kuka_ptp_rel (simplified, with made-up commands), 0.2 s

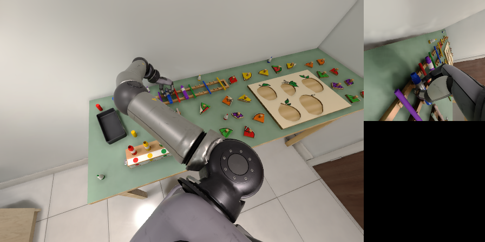R joints 94 -8 -59 57 27 -76 83, 489 -385 25, -24 13 -96, -48 -88 0, 8, tips 13 25 104, 13 53 105, 5 36 63, -8 34 55. Torso joints 681. Base. Head -48 58. Camera 97 -53 579, 35 -39 -85, -75 -66 0

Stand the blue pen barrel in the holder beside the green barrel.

GRIP(5.6)
SET_thumb({thumb_x 0.0, thumb_y -0.9, thumb_z 0.1})
SET_index({index_x 0.5, index_y -1.5, index_z 0.1})
